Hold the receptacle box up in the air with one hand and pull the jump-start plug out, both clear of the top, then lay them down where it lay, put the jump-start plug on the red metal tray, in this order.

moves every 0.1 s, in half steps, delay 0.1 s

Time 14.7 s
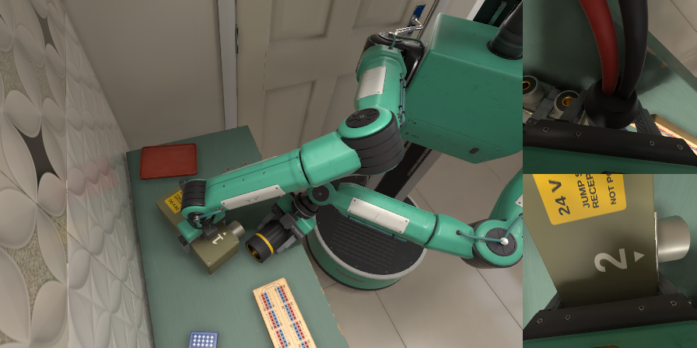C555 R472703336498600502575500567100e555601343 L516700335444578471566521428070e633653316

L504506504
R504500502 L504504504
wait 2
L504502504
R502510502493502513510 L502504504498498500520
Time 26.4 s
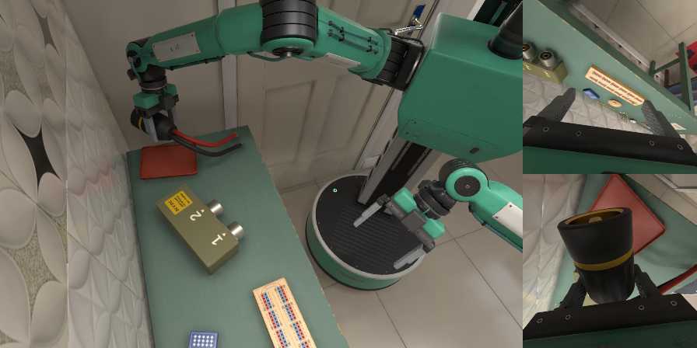C555 R441671397506595469551524582069e516574386 L571659316444578471567521428110e680635284

R504576502
R502578502
R502574504e472546506
R502568504
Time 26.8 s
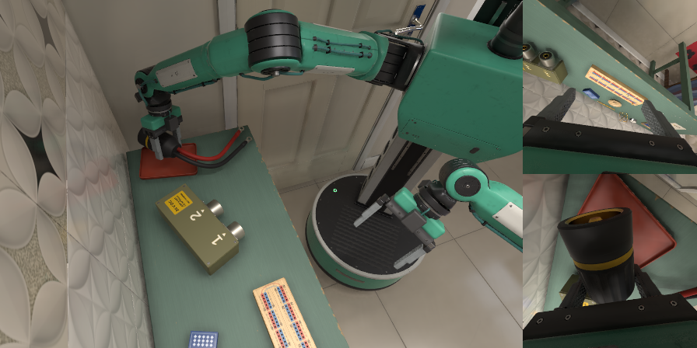C555 R440690397506595469551524582069e510584386 L571659316444578471567521429110e680635284

R502554504
R502536502
R504522502
R504512502
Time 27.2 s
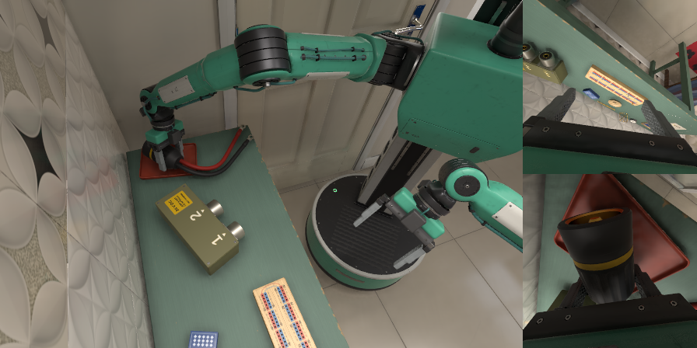C555 R440700397506595469552524582069e507591387 L572659316444578471567521429110e680635284

R504502502
hold
hold
R502492502502500498500
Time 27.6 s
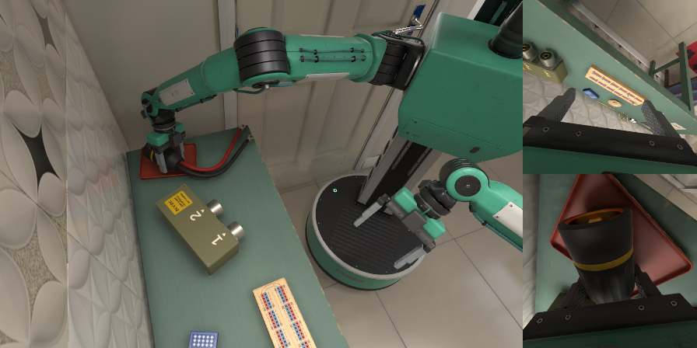C555 R440700397506595469552524582069e506592387 L572659316444578471567521429110e680635284

hold
hold
hold
R502492502500500498500
hold
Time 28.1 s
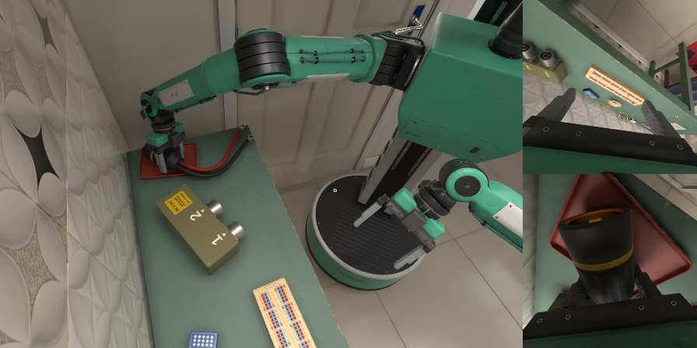C555 R440700397507595470552522582069e507592387 L572659316444578471567521429110e680635284

hold
R504492502
R504492502500500500522
R504496502500500502500
hold
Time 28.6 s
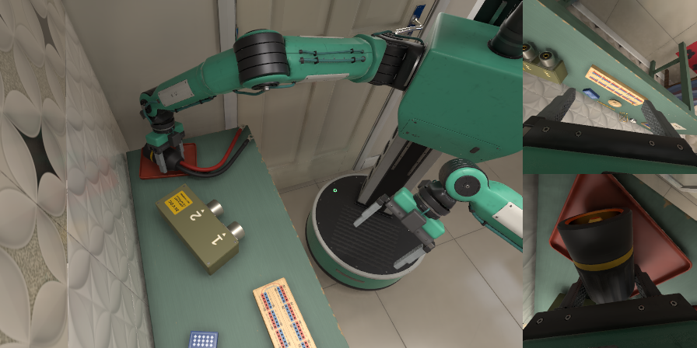C555 R440700397507595470552522583086e507592386 L572659316444578471567521428110e680635284

R502500500
hold
R502488506498500502500
R503470512496500504500
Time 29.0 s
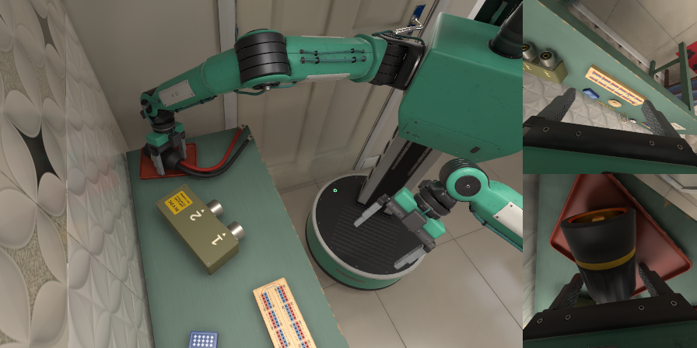C555 R440700397506595470552523583091e507591387 L572659316444578471567521429110e680635284

R501446518
R500424524500500500519
R498410524
R500404520
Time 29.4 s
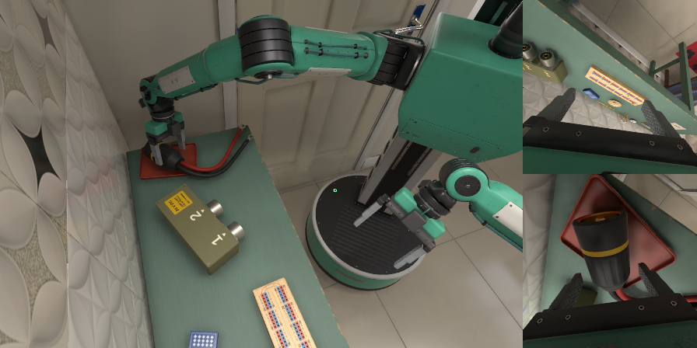C555 R440687402505595469551524582102e509582388 L572659316444578471567521429110e680635284

R501404514
R503408508
R502424504
R502446502
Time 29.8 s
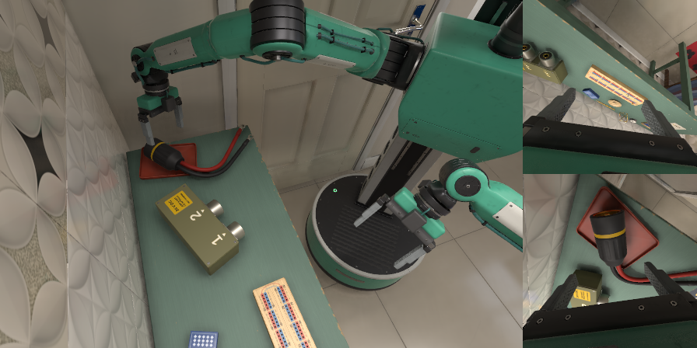C555 R440666404505595469551524582110e514573389 L572659316444578471567521429110e680635284

R502468502
R502486502
hold
R502498502
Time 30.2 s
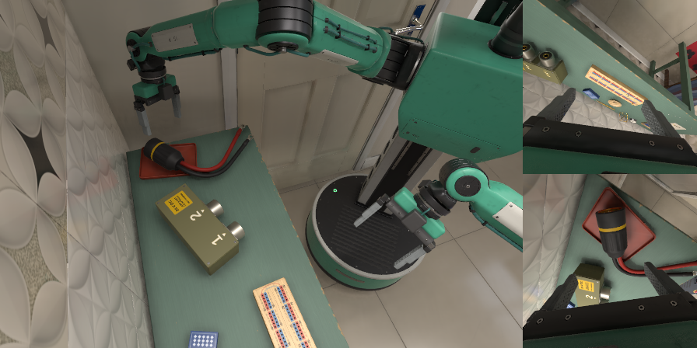C555 R439662404505595469551524582110e515572389 L572659316444578471567521429110e680635284

hold
hold
hold
hold
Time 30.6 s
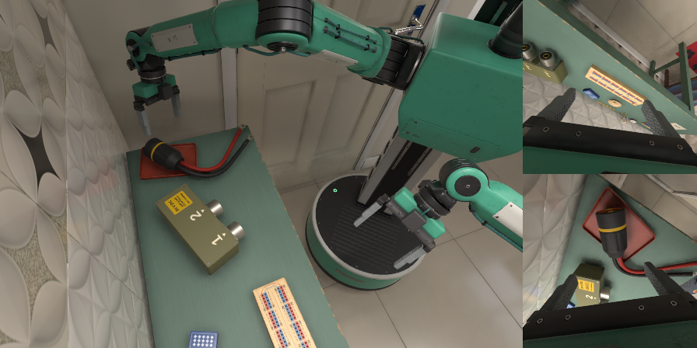C555 R439662404505595469551524582110e515572389 L572659316444578471567521429110e680635284

hold
hold
hold
hold
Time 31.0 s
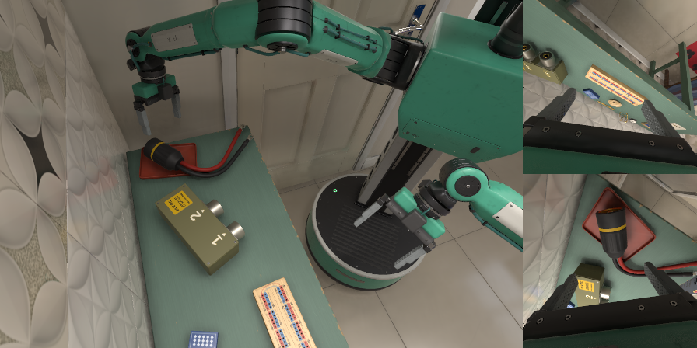C555 R439662404505595469551524582110e515572389 L572659316444578471567521429110e680635284

done
